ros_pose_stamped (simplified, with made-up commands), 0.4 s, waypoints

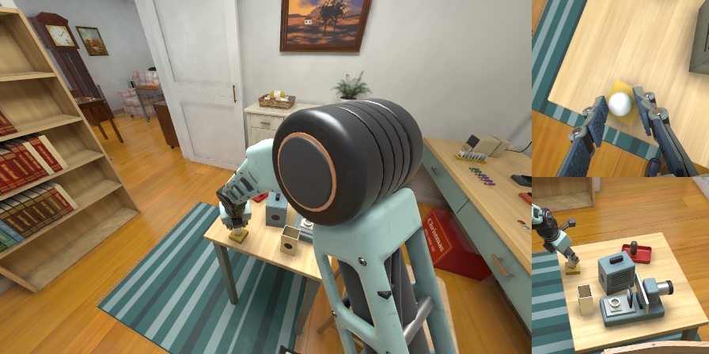R 378 455 78, 31 24 -92, 61 -79 0, 40. Camera 1 170 644, 74 32 -59, 39 -92 0
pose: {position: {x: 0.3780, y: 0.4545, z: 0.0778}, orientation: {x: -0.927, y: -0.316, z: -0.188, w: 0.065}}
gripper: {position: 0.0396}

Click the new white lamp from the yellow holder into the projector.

pose: {position: {x: 0.3780, y: 0.4543, z: 0.0749}, orientation: {x: -0.927, y: -0.316, z: -0.188, w: 0.066}}
gripper: {position: 0.0227}
